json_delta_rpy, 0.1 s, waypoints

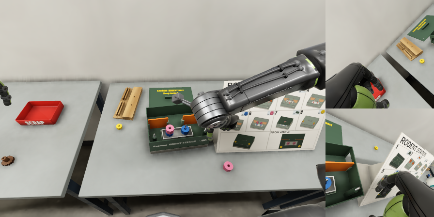R 352 -249 169, -11 -10 -99, 62 -78 1, 48, tips 15 15 125, 24 79 126, 6 78 125, -10 40 66, -21 40 59. L 434 331 333, 0 1 -100, -94 34 0, 11, tips 15 -29 124, 15 -65 126, 6 -44 74, -10 -40 66, -21 -39 59. Base. Camera 99 -14 628, 64 -13 -76, -20 -98 0

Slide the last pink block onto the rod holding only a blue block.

{"right": {"position": {"x": -17.0, "y": -7.6, "z": -11.9}, "rotation": {"roll": -0.9, "pitch": 0.8, "yaw": -8.5}, "grip": 0.52, "thumb": {"thumb_x": 0.1, "thumb_y": -0.5, "thumb_z": 0.5}, "index": {"index_x": -0.1, "index_y": 0.2, "index_z": -0.1}, "middle": {"middle_x": 0.0, "middle_y": 0.1, "middle_z": 0.0}, "ring": {"ring_x": 0.0, "ring_y": 0.0, "ring_z": 0.1}, "little": {"little_x": 0.5, "little_y": -0.1, "little_z": -0.9}}, "left": {"position": {"x": 0.0, "y": -0.1, "z": 0.1}, "rotation": {"roll": 0.2, "pitch": -0.1, "yaw": -0.2}, "thumb": {"thumb_x": 0.0, "thumb_y": 0.3, "thumb_z": 0.0}, "index": {"index_x": -0.2, "index_y": -0.1, "index_z": 0.0}, "middle": {"middle_x": -0.1, "middle_y": 0.2, "middle_z": -0.1}, "ring": {"ring_x": -0.1, "ring_y": 0.0, "ring_z": -0.2}, "little": {"little_x": 0.8, "little_y": -0.1, "little_z": -0.8}}, "base": {"forward": 0.1, "left": 0.0, "turn_left": 0.0}}
